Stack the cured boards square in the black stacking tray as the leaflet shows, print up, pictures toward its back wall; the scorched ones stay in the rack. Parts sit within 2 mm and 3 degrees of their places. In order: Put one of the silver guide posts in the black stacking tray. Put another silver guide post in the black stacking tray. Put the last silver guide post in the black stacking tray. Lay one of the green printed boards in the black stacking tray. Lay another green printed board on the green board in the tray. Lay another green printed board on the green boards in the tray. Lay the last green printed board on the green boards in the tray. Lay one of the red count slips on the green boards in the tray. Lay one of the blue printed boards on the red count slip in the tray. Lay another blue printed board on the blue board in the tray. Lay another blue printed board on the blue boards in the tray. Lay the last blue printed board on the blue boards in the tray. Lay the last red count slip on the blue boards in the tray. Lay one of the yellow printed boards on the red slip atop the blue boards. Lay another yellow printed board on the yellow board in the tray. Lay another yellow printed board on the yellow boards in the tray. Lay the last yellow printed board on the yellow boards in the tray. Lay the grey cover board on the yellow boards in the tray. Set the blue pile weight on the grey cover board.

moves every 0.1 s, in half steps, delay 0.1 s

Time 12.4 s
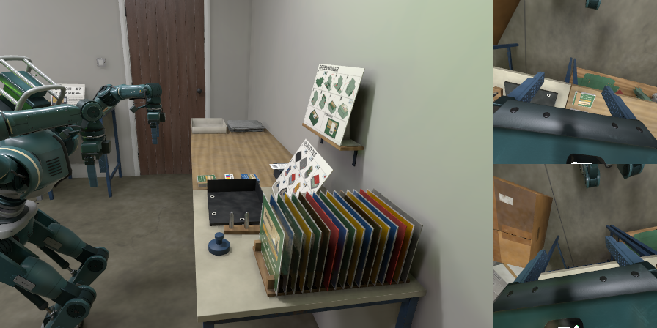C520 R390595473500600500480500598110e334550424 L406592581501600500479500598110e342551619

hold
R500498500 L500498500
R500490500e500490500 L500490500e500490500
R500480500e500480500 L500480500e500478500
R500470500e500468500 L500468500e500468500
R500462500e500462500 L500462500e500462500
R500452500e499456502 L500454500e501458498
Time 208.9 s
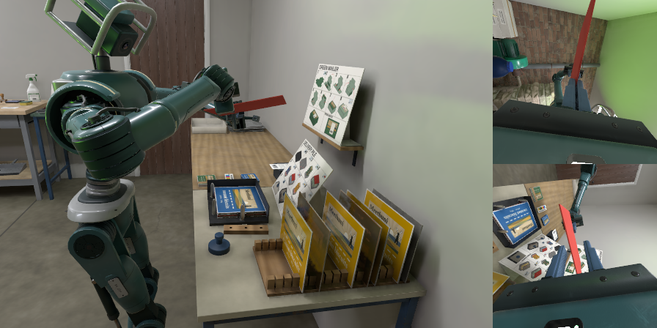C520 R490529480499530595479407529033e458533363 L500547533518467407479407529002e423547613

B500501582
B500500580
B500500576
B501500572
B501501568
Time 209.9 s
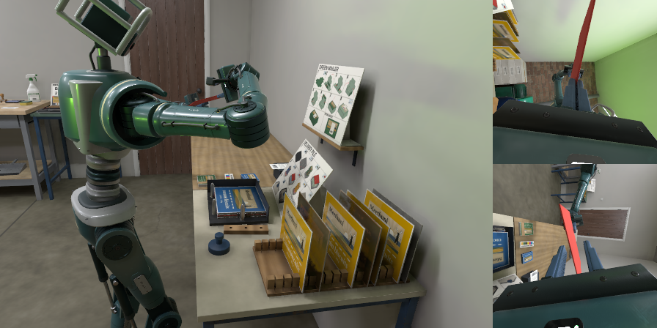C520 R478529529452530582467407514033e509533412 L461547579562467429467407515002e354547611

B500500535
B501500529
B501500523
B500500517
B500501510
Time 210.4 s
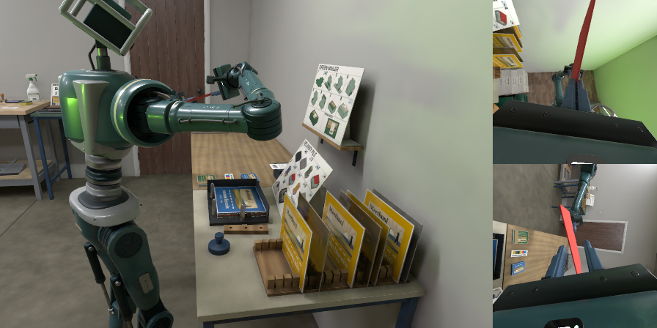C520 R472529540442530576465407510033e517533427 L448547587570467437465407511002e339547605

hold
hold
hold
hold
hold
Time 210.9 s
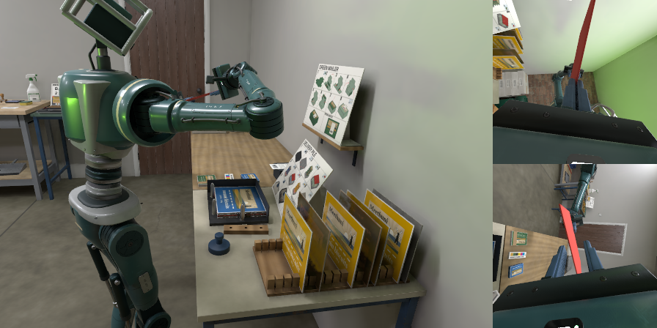C520 R471529541441530575465407510033e517533429 L447547588571467438465407510002e337547604

hold
hold
R497512515
R491524530499500502491
R479532544
R471532548497500501500
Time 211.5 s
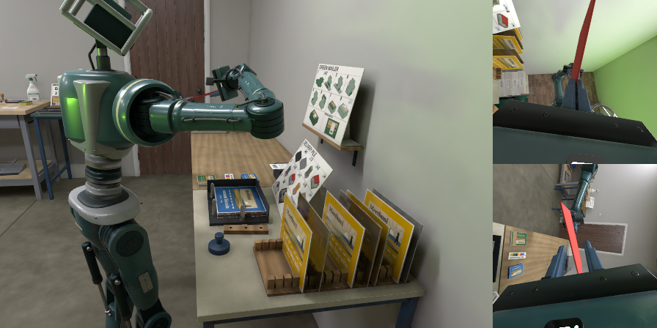C520 R470531544440530575466407510031e518533432 L447547588571467438465407510002e337547604

R473522539
R481512528
R491506513
hold
hold
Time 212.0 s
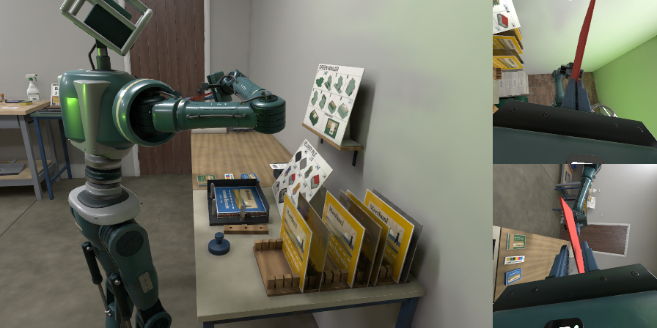C520 R465536553440531574466407511024e520533442 L446547588571467438465407510002e337547604

R498500499500500500476
hold
hold
hold
hold
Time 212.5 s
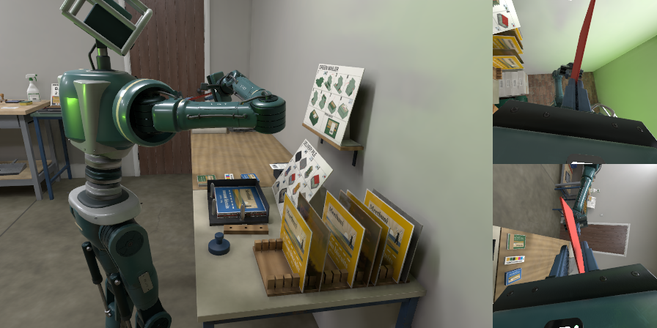C520 R465536553440531574466407511023e520533441 L447547588571467438465407510002e337547604

hold
hold
hold
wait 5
R500502500
hold
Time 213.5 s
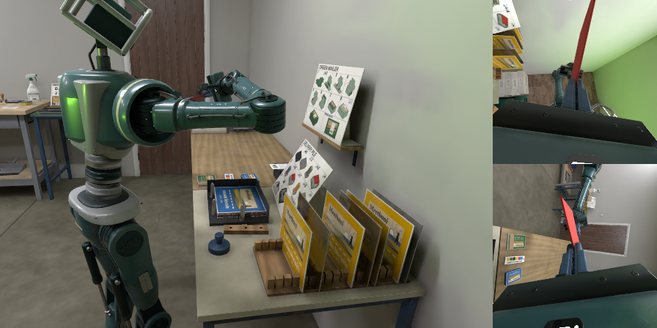C520 R465536553440531574466407511002e520533441 L447547588571467438465407510002e337547604

hold
hold
L500500500500500500522
hold
L500500500
hold
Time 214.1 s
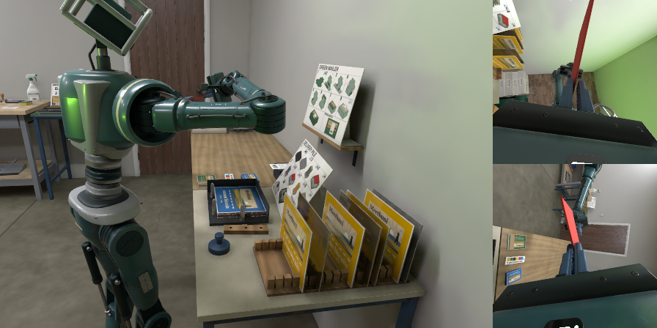C520 R465537553440531574466407511002e520533441 L447547588571467438466407510014e337547604

hold
hold
R500498500 L493502507
L480508518
R503504502497504501500 L458518536
R509514504491510503500 L435530555503502499500
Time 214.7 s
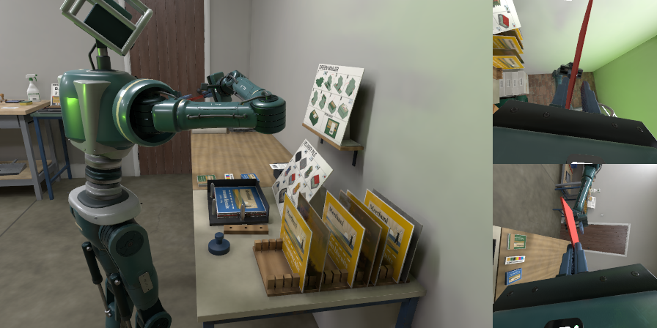C520 R465536553440531574466407511002e520533441 L445547590571467438465407510024e336547604

R519530508477524508500 L431536554520510502491
R530548513463540515500e492444497 L446532533550524505500
R539562515453552519500e489424502 L463528515572536509500
R541566514450556519500e485418519 L473526508581540510500
R541566514453558519500e479414530 L474526509581538510500
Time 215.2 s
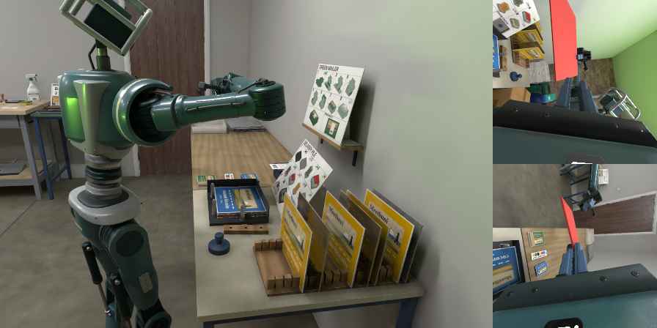C520 R470546555457545578481411542002e519522441 L430555600562490422468406486015e334545604

R542564512457562516500 L475524512579538509500
R542560510461564514500 L474524513576538509500e530454509
R543562508463570511500e484460562 L474524516581540510500
R546566510464578509500e486474576 L471526524585542510500
R546568510470584508500e483482588 L471526528590542511500
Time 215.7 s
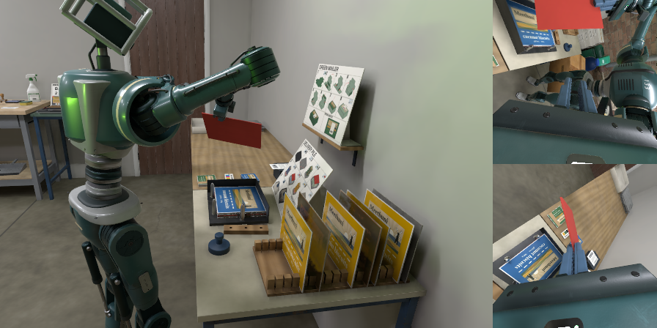C520 R482563558493571570526434570002e514504453 L424562603532554422462432438015e343534606

R546568510474586506500e478486594 L470524533591544512500
R546568507479588505500e476500598 L472520534590544511500
R545568505486590503500e472508600 L474514533584540509500
R541568504491582499500e472518593 L482508526566532507500
R534568504494572498500e474528584 L489504519545522505500
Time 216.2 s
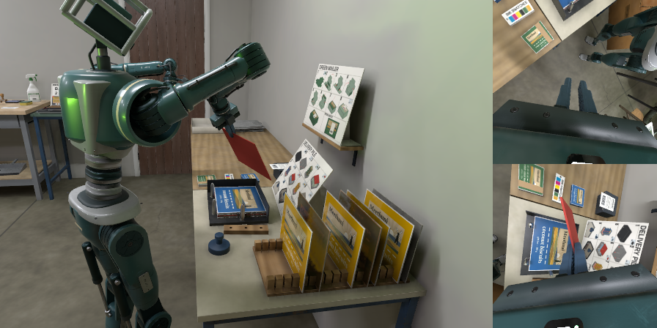C520 R494580561533584542576450541002e508502477 L416567611504598478438485423015e342525605

R520562502496546499500 L495502511522510503500
R508554498497520501500
R501534498 L500500500502500501500
hold
L498500499
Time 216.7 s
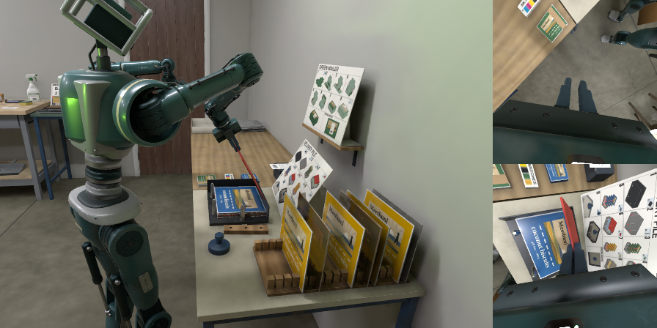C520 R499595561546585525586450514002e505510491 L415568614500600500431500427015e341523605

hold
hold
hold
R501518503
R501538506
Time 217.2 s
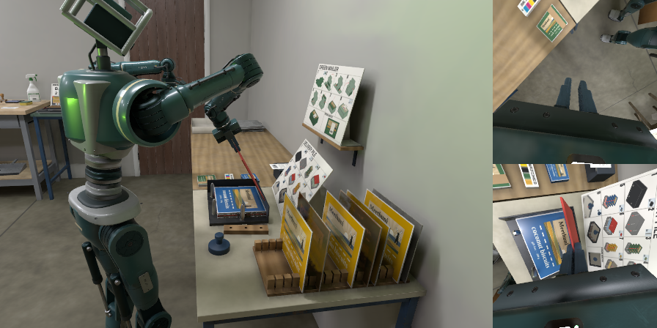C520 R499595561545585525586450514002e505510491 L415568614500600500431500428015e341523605

R503554509501502498500
R507552515
R507540515e505542513
R508524513e508538506
R506512509
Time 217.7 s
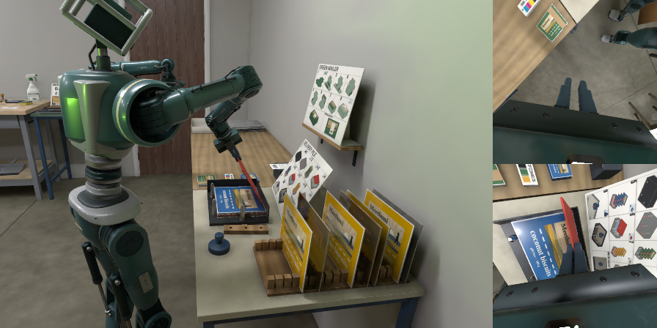C520 R500607564546585525585450513002e505518495 L415568614500600500431500427015e341523605

R504506508500500500522
hold
hold
hold
hold
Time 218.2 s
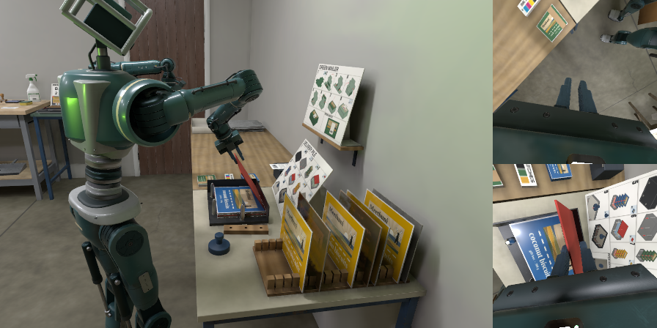C520 R501608566546585525585450513024e505521496 L415568614500600500431500427015e341523605

hold
R497502498500500500513
R482516495
R464534492500500500522
R455546491
R458548490500500500516
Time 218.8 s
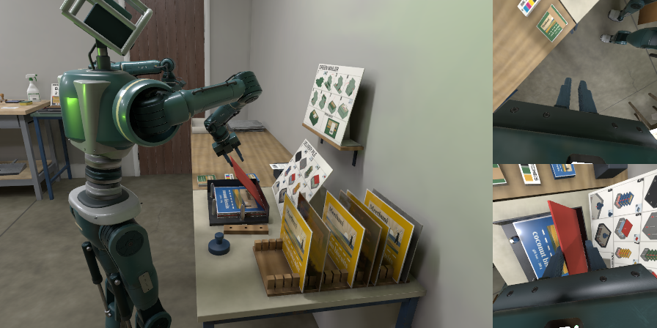C520 R498611565546585525586450513045e505523498 L415568614500600500431500427015e341523605

R464550492
R469550493500500500504
R471552492
R473554493
R477556494e494558508 Le500500500
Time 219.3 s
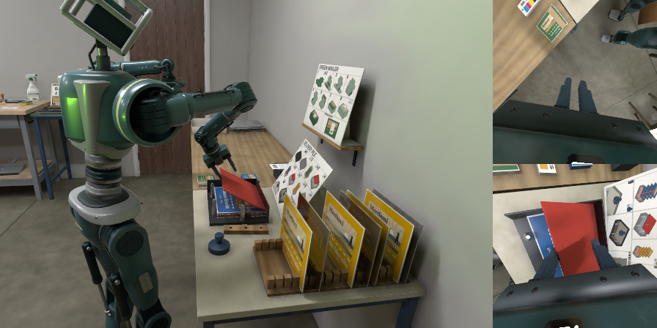C520 R488625563546585525585450513061e501532503 L415568614500600500431500427015e341523605

R481552496e495558504
R485548497
R488542499
R491538499
R494528498
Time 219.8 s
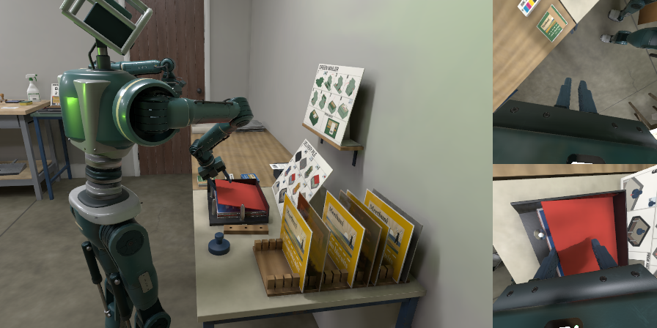C520 R484638562546585525585450513061e499545506 L415568614500600500431500428015e341523605

R490514498
R485504497
R481500496
R481500496
R487500498
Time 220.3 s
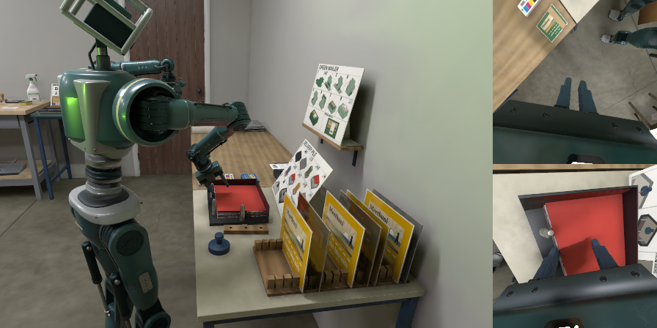C520 R481642561546585525585450513061e497548507 L415568614500600500431500427015e341523605

hold
hold
hold
R502484501
R506462502
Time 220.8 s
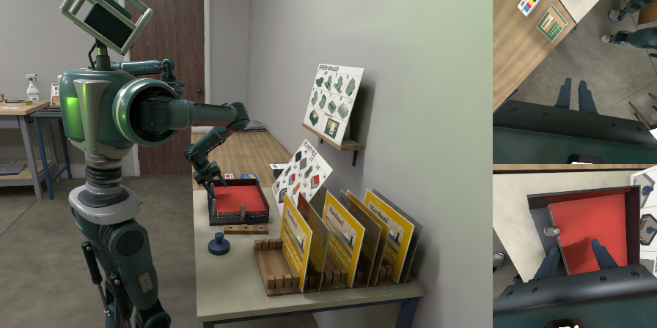C520 R479642561546585525585450513061e497548507 L415568614500600500431500427015e341523605

R510430502
R516406499497500501460e521428483
R519394479491502503460e528418471
R521398456483506507460e532420457
R523406428473510511465e531424448
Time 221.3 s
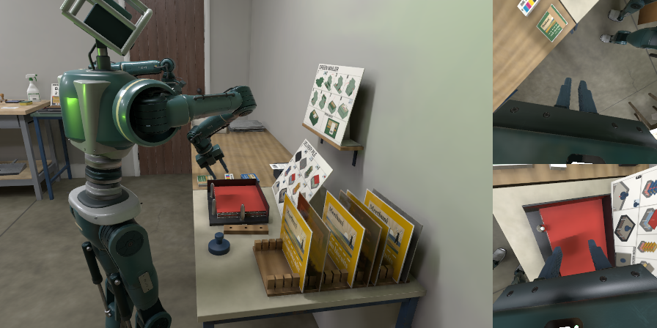C520 R482620558545587521586452514045e502535503 L415568614500600500431500427015e341523605

R523412411468512512500e532434440
R524416402464514514500e533446431
R525416401463514515500e527448429
R525416401463514515500
R522414401463514515500
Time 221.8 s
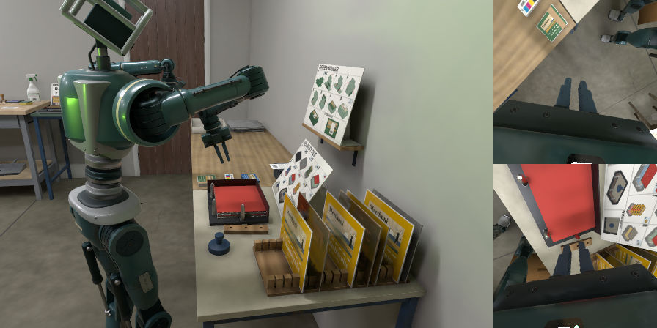C520 R488598535535593491593467516015e510518487 L415568614500600500431500428015e341523605

R525416401464512517500
R528422403470512518500
R537436404482508526500
R546452405493504531500
R558466406506500541500
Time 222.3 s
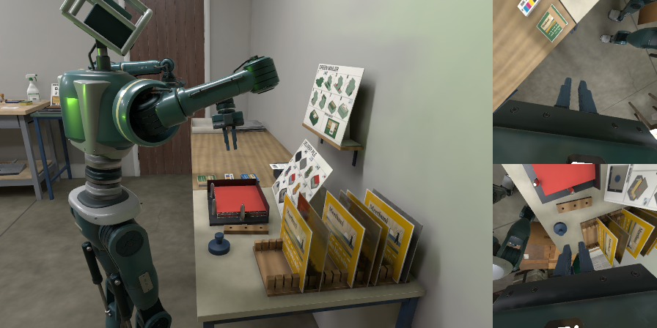C520 R496578510515593468598489514015e515511464 L415568614500600500431500427015e341523605

R564478408517498546500
R568484409523498548500e485558339
R570490410524498543500e472556364
R572496414522496532500
R576508414520498521500
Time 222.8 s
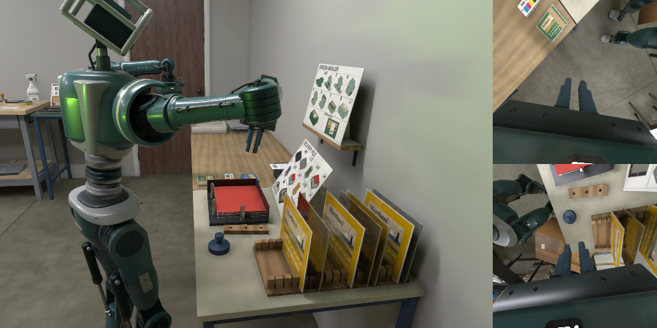C520 R513573486478596485595525517015e514523424 L415567614500600500431500428015e341523605

R581524415514500505500
R585536416511502488500
R589542418507502476500
R590548419505502472500
R588552422503502471500
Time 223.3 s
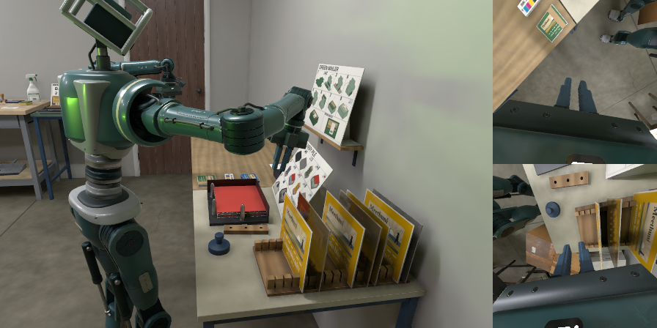C520 R534581465482598497596518520015e505535405 L415568614500600500431500427015e341523605

R581556429505504472500
R555564453502502480500
R528566478501500488500e487514491
R511546495499500494500e497508498
Re498504499
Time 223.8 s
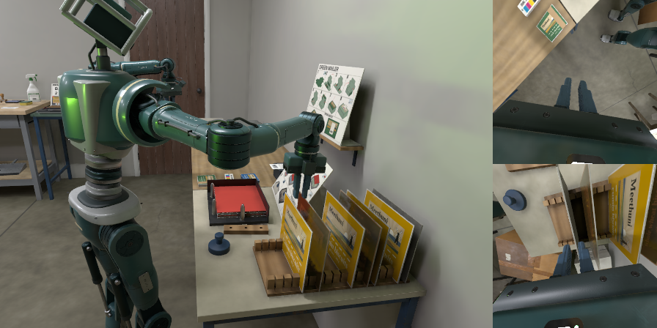C520 R548596452498600500598502519015e498541397 L415568614500600500431500427015e341523605

hold
hold
hold
R496526499500502500500
R491550499
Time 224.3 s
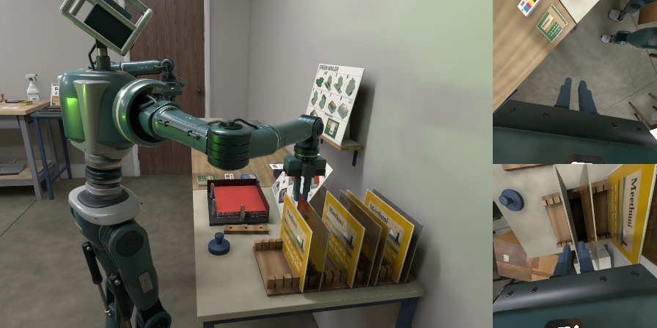C520 R548597452499600500598501518015e498541397 L415568614500600500431500427015e341523605

R492558497500502500500
R498548499
R500534500
R500520500
hold
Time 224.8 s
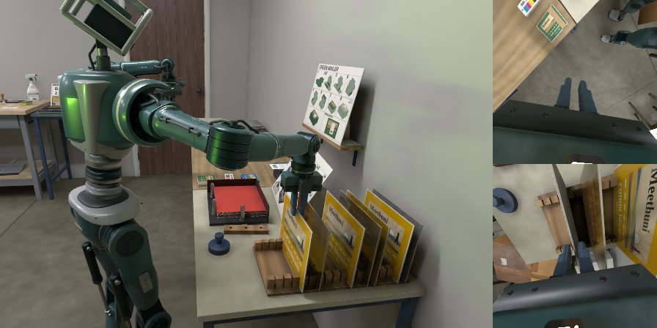C520 R547609452498600500599502517015e498541397 L415568614500600500431500428015e341523605

R500502500
hold
R499500502500500500485
hold
R500500500
hold
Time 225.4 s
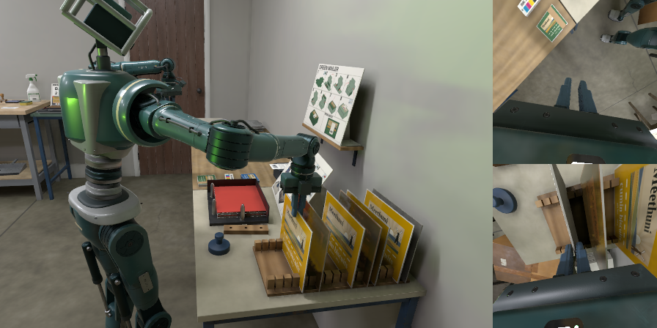C520 R547610452499600500599502517003e498541397 L415568614500600500431500427015e341523605

hold
hold
R502484501 L510492490501510491518
R503464502500500500500 L522482476503522478500
R503436507504500501500 L536466455508540460500
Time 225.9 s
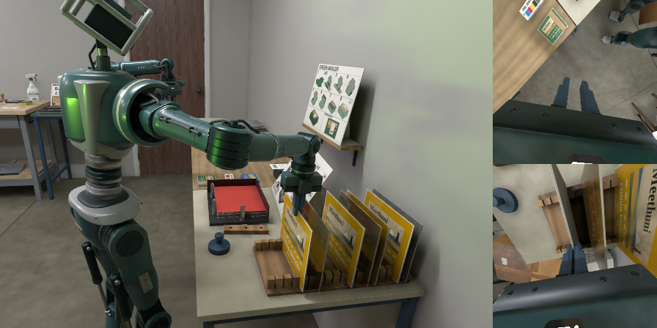C520 R547608452498600499598502517002e498541397 L416567612504600500428503431026e341523605

R500416517510500502500 L550452435510554446500
R496400544524502504500 L560440420511564435500
R491396569537502506500 L564436415512568430500
R487402593545502509500 L563432412513570429500
R485412606549502510500 L563430410513572429500e469514488
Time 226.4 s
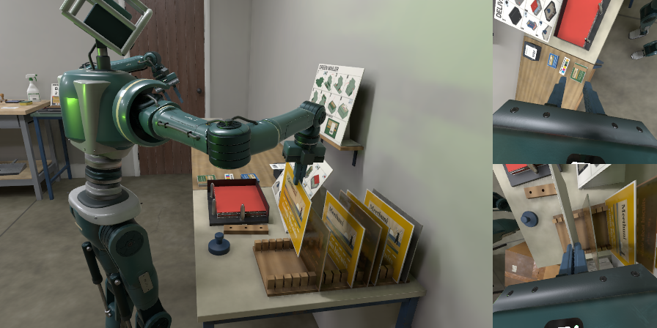C520 R546585462494598519599503517002e498541397 L430553594553585495417551476033e330527602

R482422617552502509500 L561428408513572429500
R482426621555502509500 L557426408513572429500
R479428624556502510500 L551430409512570430500
R479430624555502512500 L545434417508564435500
R476434619551500518500 L533450438507548451500
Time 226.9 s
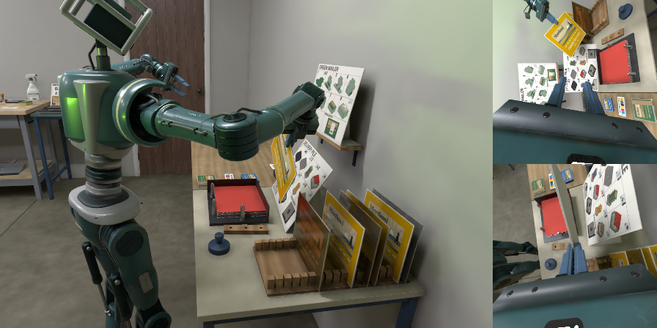C520 R541564493487577562598503517002e502537401 L444535570580544459464589526033e328531601

R466438615542498527500 L521466459504530466500
R445456603522490552500e540460562 L509484480501514484500
R423474593504478576500
R416482586492472589500 L502500501500502500500
R413486583487468593500
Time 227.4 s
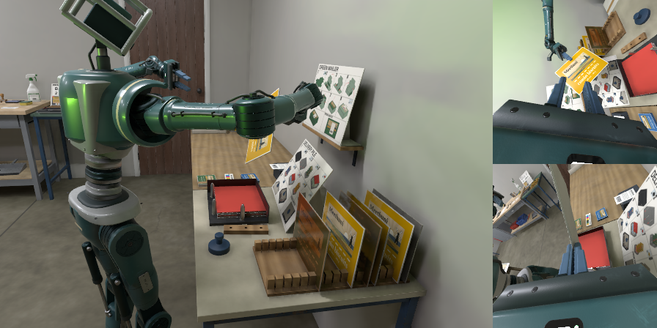C520 R527552520452549573586542529002e511529415 L448529563578530445488593534033e335535604

R415478584488468594500
R416474583489470592500e533518625
R423474580489470590500e520532616
R430474573490472585500e513542611
R450482555492478565500
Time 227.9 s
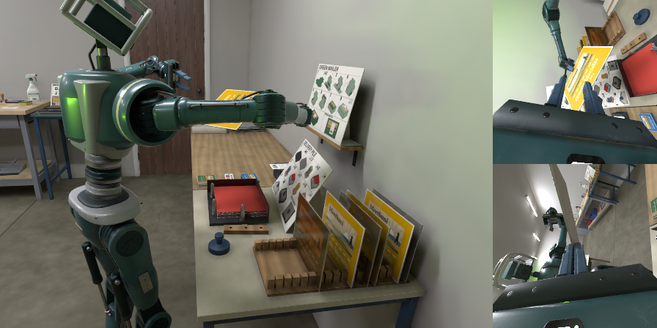C520 R506547541413496549517591537002e521531446 L448529563577530444488593534033e335535604

R469488534495486543500
R486492517498494520500
hold
hold
hold
hold
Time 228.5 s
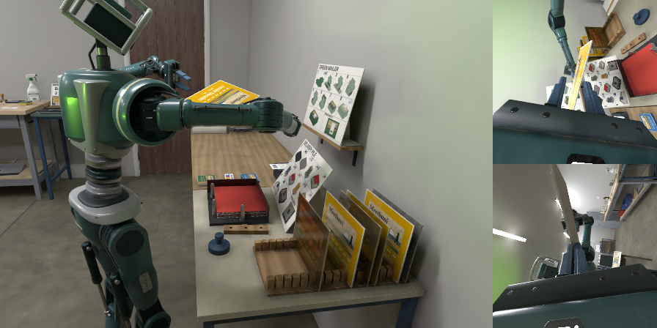C520 R500544548413475542489593534002e521537458 L448529563577530444488593534033e335535604

R500502500 L512518496499500497500
L527532492499500497491
L541538482
L549534475
L543526474
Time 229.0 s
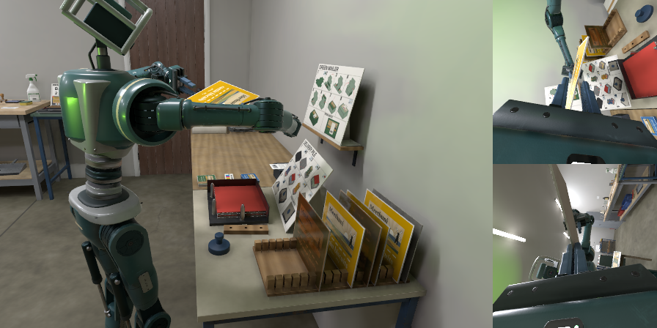C520 R500545548413475542489593534002e521538458 L455535561578529444490594534024e339536606

L530514482
R500498500 L514504490
hold
R500498500502500501500
L500500500500500500476
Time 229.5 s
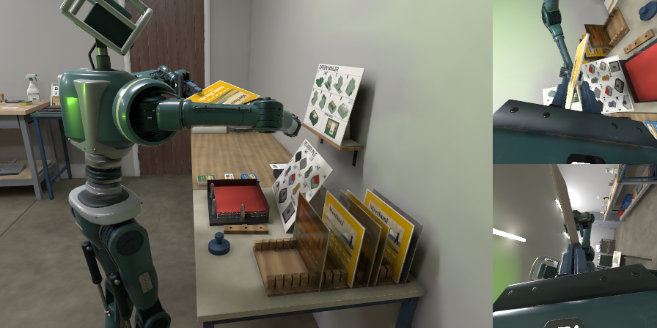C520 R500545548413475542489593534002e521538458 L460537557578529444489594534024e346537607

hold
hold
hold
hold
hold
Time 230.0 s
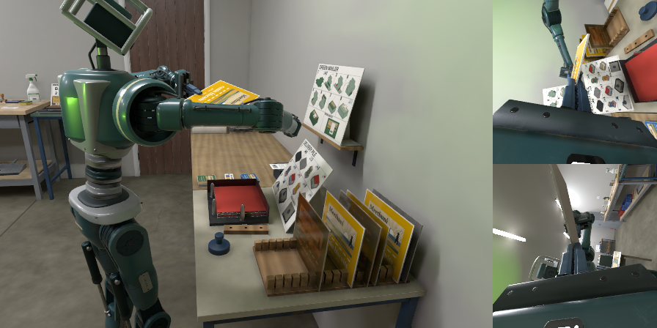C520 R500545548413475542489593534002e521538459 L460537557578529444489594534002e346537607

hold
hold
R500494500500500500522 L500496500
hold
hold
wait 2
